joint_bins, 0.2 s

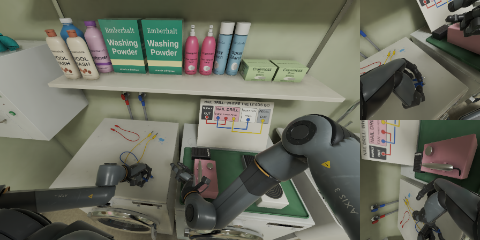R joints 94 13 -136 113 -12 -72 -78, 423 140 157, 49 87 2, 55 -29 -78, 17, tips 17 23 123, 26 69 125, 6 44 75, -13 40 67. L joints -21 83 -37 127 6 -26 86, 364 277 46, -9 -28 -96, -99 -3 10, 0, tips 16 -34 107, 25 -55 109, 6 -44 64, -13 -42 57. Torso joints 790. Base. Camera 131 27 703, 71 23 -66, 31 -95 0

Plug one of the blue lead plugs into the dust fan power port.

128 128 128 127 128 128 128 44 128 128 128 128 128 128 128 128 128 128 128 128 147 151 118 131 188 150 131 0 128 128 128 128 128 128 128 128 128 128 128 128 129 128 128 128
